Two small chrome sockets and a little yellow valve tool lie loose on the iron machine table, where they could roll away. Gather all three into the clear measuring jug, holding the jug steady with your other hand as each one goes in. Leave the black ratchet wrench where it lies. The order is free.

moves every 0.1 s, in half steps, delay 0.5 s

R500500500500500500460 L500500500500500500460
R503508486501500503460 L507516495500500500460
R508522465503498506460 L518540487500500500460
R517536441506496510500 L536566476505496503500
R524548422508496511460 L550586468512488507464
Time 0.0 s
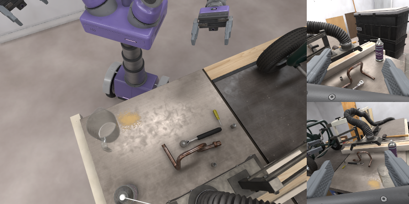C566 R409597368579507439439512422094e387547458 L547613356477507403408532524094e527544426

R526554416507498513466 L548596467518480510500
R523558417507498516500 L539600471523476513500
R524560419507496516500 L534600475525474513500
R528562420508496514500 L534600475526474514500
R530564421508496514500 L537602475526472514500
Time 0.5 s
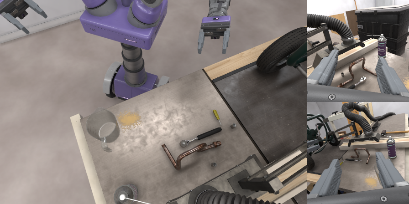C566 R411603359580513441440511421057e385548451 L553624352479509403407529523063e536548421

R529564422507496516500 L540602474525472513500
R530566425507498516500 L540602472525474513500
R531568426507498516500 L540602472526474514500e527550463
R532570429507496516500 L539602471526474514500
R531572430507496516500 L539600471526474512500
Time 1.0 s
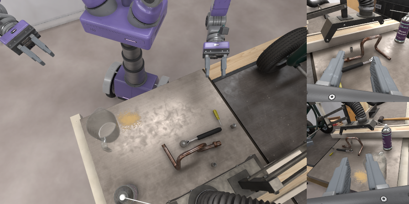C566 R419619337579528446442509419030e383556428 L564651344499529404401514506048e551560410

R533574431507498513500 L529586472522478510500
R535574432507498513500 L520566477514486508500
R535574437507496516500 L510538485507492504500
R534572441507496516500 L505514496
R531562451505498512500
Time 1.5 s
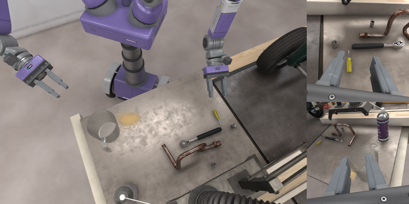C566 R427638316577542452444507417030e388568407 L574679336516551415401503483048e559574399

R523548462503500506500
R513530477501500503500 L500500500
R505512491
hold
hold
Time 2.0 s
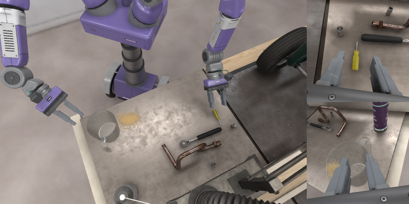C566 R437658299572555458446506416030e399586390 L578692332521559422403500474048e561583391

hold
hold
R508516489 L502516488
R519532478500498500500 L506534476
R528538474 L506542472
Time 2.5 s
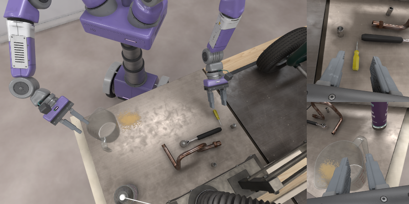C566 R439663295571557459447505416030e403594385 L578692332521559422403500474048e561583391

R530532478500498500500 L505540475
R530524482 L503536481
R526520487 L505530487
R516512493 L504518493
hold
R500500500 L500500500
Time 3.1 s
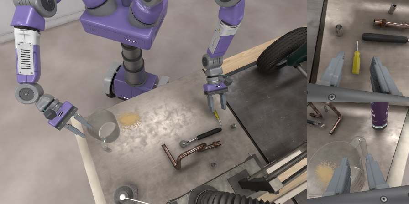C566 R443668291571557459447505415030e406602383 L579698328521559422403500474048e562589388

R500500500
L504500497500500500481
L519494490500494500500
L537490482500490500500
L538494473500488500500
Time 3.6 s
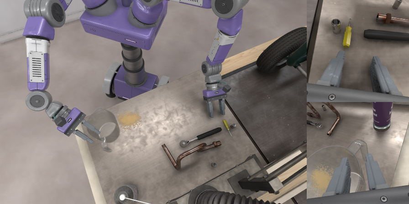C566 R448673288572557460448505415030e410609381 L580704325521559422403500474048e562596385

L532500467500488500500
L523506467500488500500
L516508470498490499500
L508506482
L503500495500498500500
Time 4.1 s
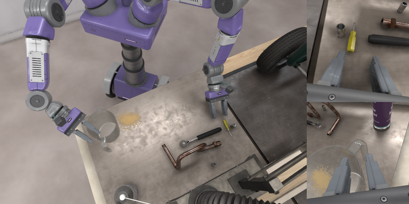C566 R448673288572557460448505415030e410609381 L584703323524559423405500470040e562595385

L501502498
hold
R500500500500500500470 L500500500500500500478
hold
hold
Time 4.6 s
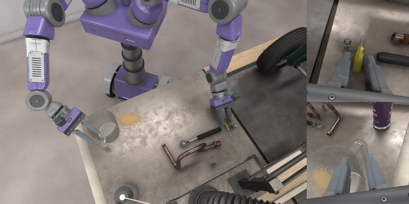C566 R448673288572557460448505415030e410609381 L590704315531559425408500462029e561599381

hold
hold
hold
hold
hold
hold
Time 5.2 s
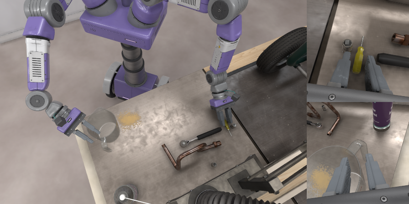C566 R448673288572557460448505415030e410609381 L590704315531559425408500461029e560598381

hold
L496472500503502499500e499474511
L489442499505506498500
L480418491510512499500
L468408483514516499500
L459408471516518500500
L449416460516520500500
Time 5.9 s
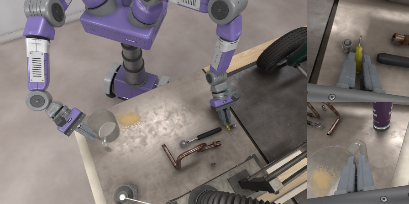C566 R448673288571557459448505415007e410609381 L590703315531559426408500462014e560598381

L439426448517520498500e452446501
L432438440515520497500e449460488
L428450435515518497500e462478486
L425460436517518498500
L416464440517520498500
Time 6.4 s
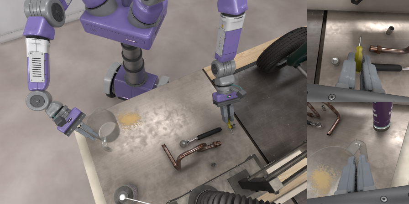C566 R448673288571557459448505415007e410609381 L582681310522567429403505474014e554579387

L406470451516520500500e481500485
L398472465514518499500e478498486
L395474479515518497500e473494487
L391476490517520498500e468490487
L391480499517520498500
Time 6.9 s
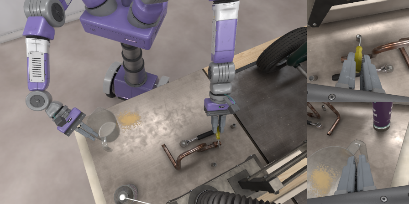C566 R448673288571557459448505415007e410609381 L563666294511577437401509493014e543570385

L391482507517520498500
L389484515516518500500
L389484519516518500500
L391486524517520498500
L392488527517520498500
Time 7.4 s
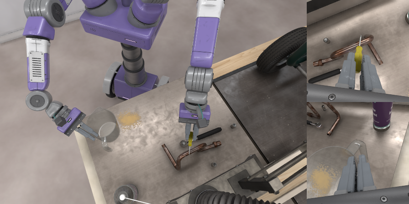C566 R448673288571557460448505415007e410609381 L534659287503586449401511513014e536568381

L393488528517518498500
L395488529517518498500
L392486530516520500500
L391488532516520500500
L394492531517518498500
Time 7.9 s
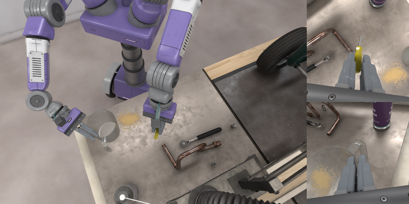C566 R448673288571557459448505415007e410609381 L504654292496593463406509532014e527566378

L397510530517518498500
L404532525514518499500
L424562518509512500500e449536468
L450588509
L474602502
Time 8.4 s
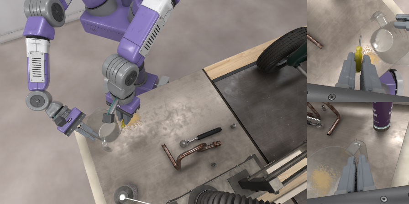C566 R448673288571557459448505415007e410609381 L475651301492597479413504550014e517567374

L490604497500500500500
L497592496
L497574496
L499554497
L499540497
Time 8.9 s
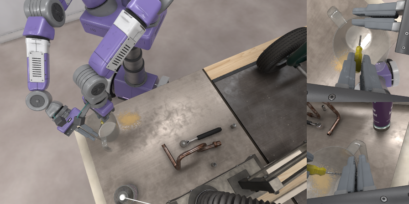C566 R448673288571557459448505415007e410609381 L455666306492599489419500559014e504576365

L498522499
hold
hold
hold
L500500500500500500516
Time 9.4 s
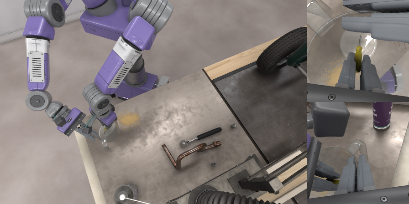C566 R448673288571557460448505415007e410609381 L454687305492599489419500559014e501588359

hold
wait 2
L500494500
L502470501
L502442501497498501500
L504414502491492504500
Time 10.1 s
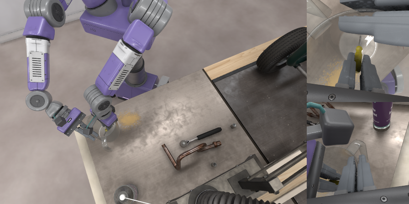C566 R448673288571557460448505415007e410609381 L454689305492599489419500559018e500589358

L508398502486490504500
L530400503484488505500
L556416506484488505518
L586454506484486505500e550440555
L603490508484486505500e548454549
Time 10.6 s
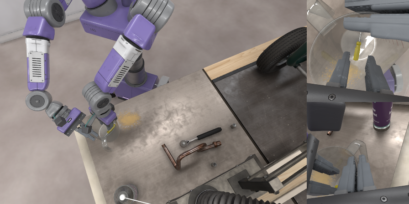C566 R448673288571557460448505415007e410609381 L454683305492599488419500558030e501585360

L608514507484488505500
L608524507484488505500
L610528508484488505500
L605526508484488505500
L587522507486488504500
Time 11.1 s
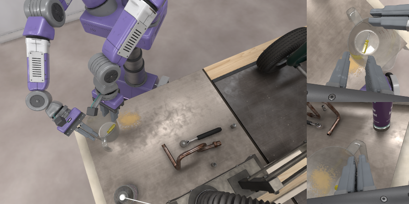C566 R448673288571557459448505415007e410609381 L466660306489595472412505548037e512566373

L571518505489492503500
L563516505492492502500
L568518505492492502500
L577518506489492503500
L588516505485490503500e485508485
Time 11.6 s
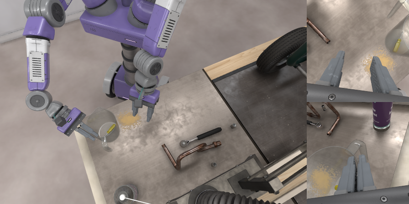C566 R448673288571557459448505415007e410609381 L495666308489589456407507537048e522560382

L602522506485488503500e514518483
L611524506484486505500e529528480
L612526509484486505500e538534477
L609524510482486504500
L610524508482488504500
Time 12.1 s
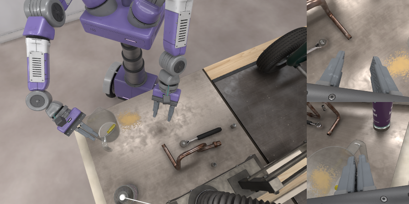C566 R448673288571557459448505415007e410609381 L514671310490584447404507529048e517559382

L610526508484488505500
L609526510484488505500
L609526510484486505500
L609526510484486505500
L608526507484488505500
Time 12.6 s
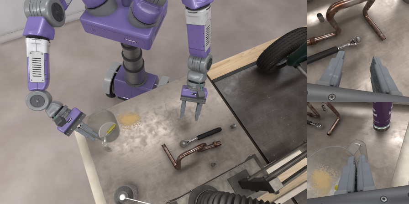C566 R448673288571557459448505415007e410609381 L543677312494574434401506516048e524566377

L606528506484488505500
L599530507486490504500
L579528505492494502500
L553524499496496500500
L526514498
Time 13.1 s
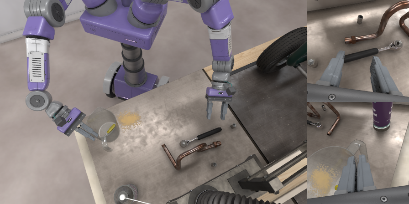C566 R448673288571557460448505415007e410609381 L573684314499563423400503503048e539581372

L507504499
hold
hold
L500516491e496518491
L501530485
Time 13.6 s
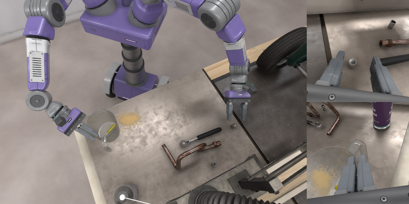C566 R448673288571557460448505415007e410609381 L596691315503555417400500496048e552598373

L501536482
L501532485
R500500500500500500500 L501530487
L500526488
L499516493
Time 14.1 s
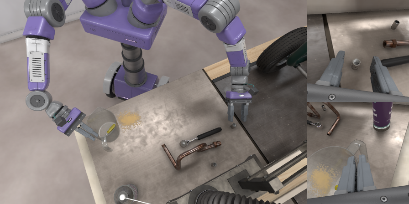C566 R448673288571557459448505415007e410609381 L597693314504555417400500495048e552600372

hold
hold
L500500500500500500461
hold
hold
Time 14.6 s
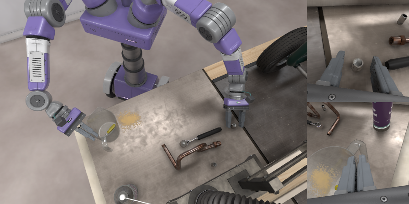C566 R448673288571557460448505415007e410609381 L598701310504555417400500496048e553609371

hold
hold
hold
hold
hold
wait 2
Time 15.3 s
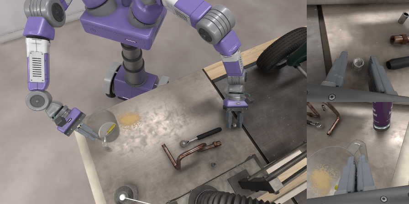C566 R448673288571557460448505415007e410609381 L597703310504555417400500496031e553610371

L489474499
L476446498
L450434495
L421438493e455422494
L404446493503504499500e446422495
L399456493505506498500
L396464493510510499500
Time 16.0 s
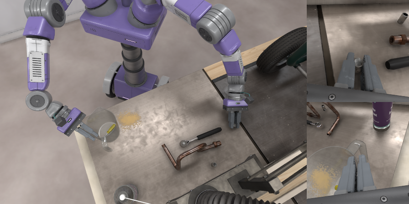C566 R448673288571557460448505415007e410609381 L597701310504555417400500495016e552607370

L392466493513514498500
L391470495514516496500
L391472495514514496500
L392472493514514496500
L392472493514516496500
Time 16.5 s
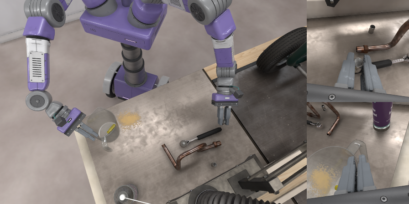C566 R448673288571557460448505415007e410609381 L576685309503557418400501497016e540586370

L393472496514516496500
L393472496514514496500
L391472495514514496500
L392472493514514496500
L393472496514514496500
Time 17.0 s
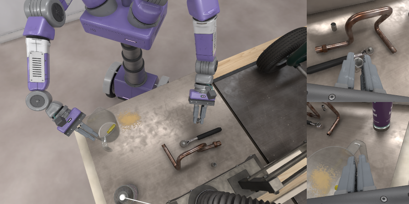C566 R448673288571557459448505415007e410609381 L546677307495566425401504511016e527570374

L393470496513514498500
L393470496515514497500
L392472493515514497500
L394472494514516496500
L393474496514516496500
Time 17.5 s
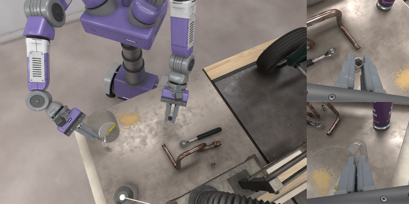C566 R448673288571557459448505415007e410609381 L517669306488576436403506525016e516560381

L391482495513514498500
L389496494513514498500
L393520491514516496500
L403544490514516496500e447546446
L426572489513514498500e449558443
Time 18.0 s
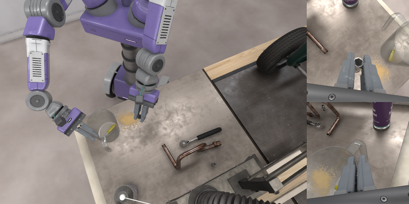C566 R448673288571557459448505415007e410609381 L487661304483584448408505539016e515558384

L448588490511512497500e463568443
L470586493508510498500e476566453
L485572494505508498500e483554465
L494556494503504499500
L497540496
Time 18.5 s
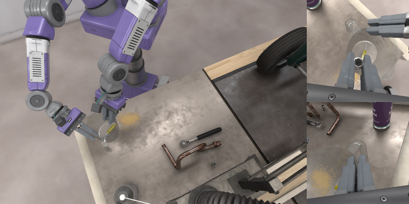C566 R448673288571557460448505415007e410609381 L459663302480590462414502552016e507566373

L499522497
hold
hold
hold
hold
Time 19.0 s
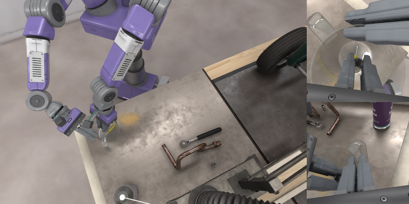C566 R448673288571557460448505415007e410609381 L451684300479593471419500559016e500582362

L500500500500500500514
hold
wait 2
L500496500
L503472504
L506444506499498502500
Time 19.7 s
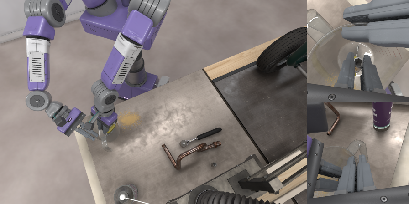C566 R448673288571557460448505415007e410609381 L450687300479593471419500559016e499583361

L510418508496496503500
L518404508492494502500
L541410504491494504500
L569432499491492504518
L593464492491492504500
